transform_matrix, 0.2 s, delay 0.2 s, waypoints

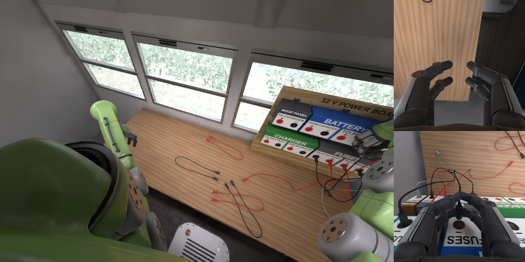R 617 -450 374, -6 0 -100, -5 100 1, 0, tips 18 -3 146, 18 6 147, -18 10 145, -18 -12 145. L 326 525 223, 0 0 -100, -100 -2 0, 26, tips 18 21 147, 18 -21 147, -18 -21 147, -18 21 147. Base. Camera 105 31 827, 59 26 -76, 40 -92 0
right matrix: -0.997 -0.051 -0.063 0.617 -0.051 0.999 0.003 -0.450 0.062 0.006 -0.998 0.374; gripper: 0.000; thumb: 0.018 -0.003 0.146; index: 0.018 0.006 0.147; middle: -0.018 0.010 0.145; ring: -0.018 -0.012 0.145
left matrix: 0.022 -1.000 0.000 0.326 -1.000 -0.022 0.002 0.525 -0.002 0.000 -1.000 0.223; gripper: 0.026; thumb: 0.018 0.021 0.147; index: 0.018 -0.021 0.147; middle: -0.018 -0.021 0.147; ring: -0.018 0.021 0.147
base: 0.000 0.000 0.000

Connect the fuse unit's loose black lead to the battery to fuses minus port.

right matrix: -0.998 -0.047 -0.052 0.628 -0.047 0.999 -0.002 -0.451 0.052 0.000 -0.999 0.376; thumb: 0.018 0.036 0.113; index: 0.018 -0.048 0.092; middle: -0.018 -0.039 0.100; ring: -0.018 0.038 0.101
left matrix: 0.022 -1.000 0.003 0.325 -1.000 -0.022 0.003 0.526 -0.003 -0.003 -1.000 0.223; gripper: 0.025
base: 0.000 -0.001 0.000
